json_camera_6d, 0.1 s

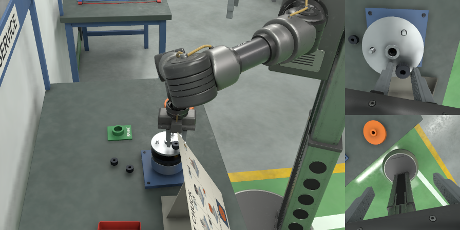R 217 -383 1406, -3 79 61, 29 -58 76, 110. L 11 88 1222, -3 79 61, 100 6 -2, 33. Base. Camera 957, 3 -79 -61
{"right": {"position": [0.217, -0.383, 1.406], "rotation": [-0.956, -0.203, 0.213, 0.292, -0.576, 0.763], "gripper": 0.110}, "left": {"position": [0.011, 0.088, 1.222], "rotation": [0.051, -0.609, 0.791, 0.998, 0.056, -0.021], "gripper": 0.033}, "base": [0.000, 0.000, 0.000]}

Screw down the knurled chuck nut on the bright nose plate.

{"right": {"position": [0.217, -0.383, 1.405], "rotation": [-0.956, -0.204, 0.213, 0.292, -0.576, 0.763], "gripper": 0.110}, "left": {"position": [0.010, 0.087, 1.222], "rotation": [-0.471, -0.552, 0.688, 0.882, -0.266, 0.390], "gripper": 0.033}, "base": [0.000, 0.000, 0.000]}
